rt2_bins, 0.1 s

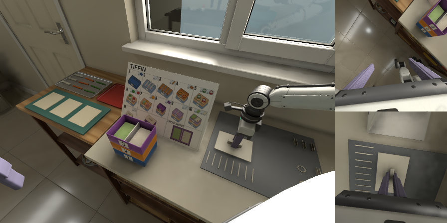R 368 -455 28, 1 0 -100, 64 -77 1, 14. L 362 251 295, 0 0 -100, 0 -100 0, 128. Base. Head -24 44. Camera 145 -33 584, 66 -29 -70, -41 -91 0

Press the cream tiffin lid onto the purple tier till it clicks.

0 128 128 128 128 128 128 255 128 128 128 128 128 128 0 128 128 128 128 128
